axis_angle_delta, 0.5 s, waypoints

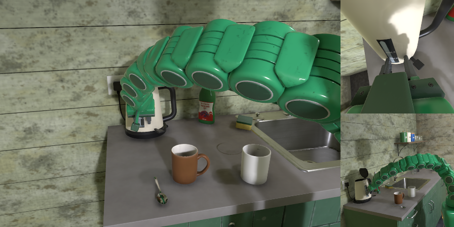R 850 84 96, 61 -31 -73, -45 -89 1, 35. Camera 0 446 466, 81 -46 -35, -50 -87 -2

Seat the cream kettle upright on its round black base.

position: 1.6 -0.8 -0.3; rotation: 0.36 0.22 0.91 1.0; gripper: 3.3
